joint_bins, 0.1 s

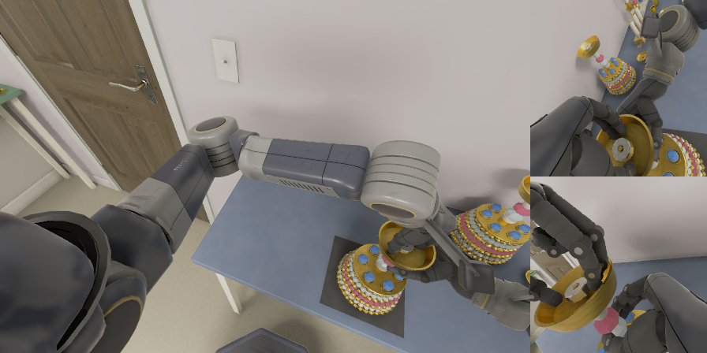R joints 94 68 -114 106 139 -43 -17, 369 -153 144, -24 88 -40, 97 26 0, 22, tips 18 28 124, 24 64 125, 7 67 125, -10 43 56, -22 42 51. L joints -1 80 -72 103 56 -84 47, 363 -147 227, 0 0 -100, -63 78 0, 38, tips 15 -20 124, 23 -73 126, 7 -73 126, -10 -41 66, -21 -39 60. Torso joints 590. Base. Camera 104 26 628, 60 23 -76, 36 -93 0

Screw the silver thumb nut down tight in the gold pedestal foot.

128 128 128 128 128 128 128 19 128 128 128 128 128 128 128 128 128 128 128 128 128 128 128 128 128 128 128 128 128 128 75 128 128 128 128 129 129 128 129 129 128 128 128 128 128 128 128 128 128 128
